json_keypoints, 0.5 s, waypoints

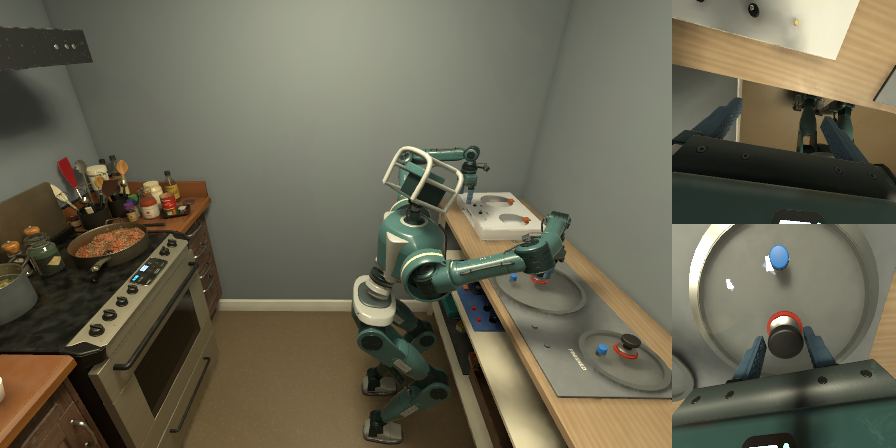R 500 -78 88, 0 1 -100, -11 99 1, 53. L 334 374 191, 0 0 -100, 0 -100 0, 110. Base. Camera -205 -1144 857, -5 88 -47, 100 4 -2
{"right": {"points": [499.7, -79.5, 208.1, 503.9, -114.3, 87.7, 495.8, -41.8, 88.6]}, "left": {"points": [334.1, 374.4, 311.2, 334.2, 309.3, 191.2, 334.2, 439.3, 191.2]}, "base": [0.0, 0.0, 0.000]}

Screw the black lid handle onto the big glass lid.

{"right": {"points": [500.7, -78.6, 207.5, 534.5, -91.0, 87.3, 466.5, -64.5, 87.6]}, "left": {"points": [334.2, 374.2, 311.1, 334.3, 309.2, 191.1, 334.2, 439.2, 191.1]}, "base": [0.0, -0.1, 0.000]}
